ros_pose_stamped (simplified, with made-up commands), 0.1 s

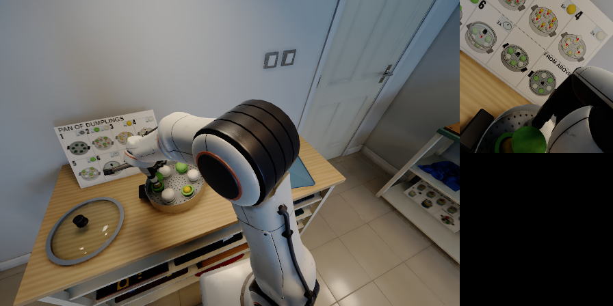R 589 301 126, 1 -2 -100, 99 12 1, 28, tips 21 31 176, 21 99 178, 9 61 98, -14 58 87, -30 57 79. Base. Camera 20 135 748, 69 -21 -70, -29 -96 0
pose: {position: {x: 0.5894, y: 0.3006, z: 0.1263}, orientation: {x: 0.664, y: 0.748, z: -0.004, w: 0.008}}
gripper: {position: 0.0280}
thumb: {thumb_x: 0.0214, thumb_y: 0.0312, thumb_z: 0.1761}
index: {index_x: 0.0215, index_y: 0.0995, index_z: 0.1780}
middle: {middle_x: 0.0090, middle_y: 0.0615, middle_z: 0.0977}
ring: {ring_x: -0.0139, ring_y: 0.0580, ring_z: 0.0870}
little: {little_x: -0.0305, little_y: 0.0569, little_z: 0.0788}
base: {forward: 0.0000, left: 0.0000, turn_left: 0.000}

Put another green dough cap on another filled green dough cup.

pose: {position: {x: 0.5880, y: 0.3111, z: 0.1201}, orientation: {x: 0.656, y: 0.754, z: 0.001, w: 0.007}}
gripper: {position: 0.0130}
thumb: {thumb_x: 0.0214, thumb_y: 0.0341, thumb_z: 0.1757}
index: {index_x: 0.0216, index_y: 0.0964, index_z: 0.1775}
middle: {middle_x: 0.0089, middle_y: 0.0616, middle_z: 0.0977}
ring: {ring_x: -0.0141, ring_y: 0.0582, ring_z: 0.0867}
little: {little_x: -0.0301, little_y: 0.0569, little_z: 0.0787}
base: {forward: 0.0002, left: -0.0002, turn_left: 0.000}
